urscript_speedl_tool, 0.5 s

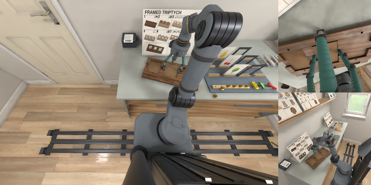R 251 544 509, 0 100 0, 97 0 23, 105. Base. Camera 565, 0 89 47, 100 0 0

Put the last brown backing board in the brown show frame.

speedl(in_tool([0.000, 0.000, 0.001, -0.01, -0.01, 0.00]), a=5)
rq_move(16)
set_base([0.000, 0.000, 0.000])
